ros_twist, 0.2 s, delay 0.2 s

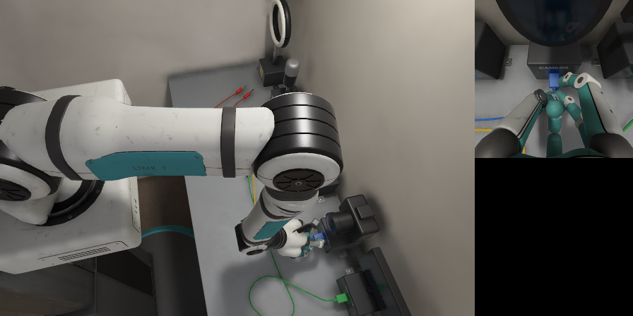R 553 -80 50, 73 0 -68, -55 -59 -60, 15, tips 0 17 123, 24 -7 147, 3 8 146, 13 -17 91, -10 3 146. Base. Camera 291 -268 936, 11 49 -87, 97 -23 0

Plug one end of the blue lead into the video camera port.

twist: {linear: {x: 0.000, y: 0.000, z: 0.000}, angular: {x: 0.00, y: 0.00, z: 0.00}}
gripper: {position: 0.023}
thumb: {thumb_x: 0.000, thumb_y: 0.000, thumb_z: 0.000}
index: {index_x: 0.000, index_y: 0.000, index_z: 0.000}
middle: {middle_x: 0.010, middle_y: 0.009, middle_z: -0.002}
ring: {ring_x: 0.000, ring_y: 0.000, ring_z: 0.000}
little: {little_x: -0.007, little_y: -0.019, little_z: -0.002}
cmd_vel: {linear: {x: -0.002, y: 0.000}, angular: {z: 0.00}}
